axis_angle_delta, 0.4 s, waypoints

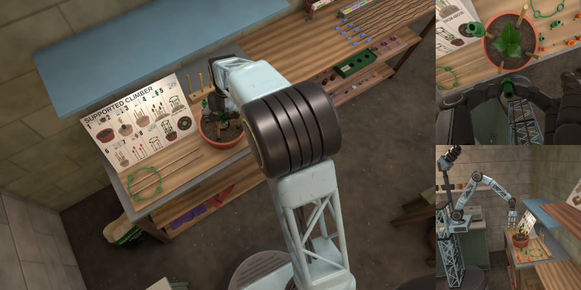R 709 -56 1128, 1 0 -100, -32 -95 0, 19, tips 0 -24 158, 30 109 169, 0 19 161, -30 113 166. Base. Camera 209 182 2051, 40 -16 -90, -44 -90 -3

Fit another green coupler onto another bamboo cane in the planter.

position: 0.8 2.2 -0.7; rotation: 0.01 0.08 -1.00 5.4; gripper: 0.4; thumb: 0.0 1.2 -0.6; index: 0.0 -0.5 0.3; middle: 0.0 -2.1 -1.3; ring: 0.0 -0.8 0.5
base: 0.0 0.0 0.0
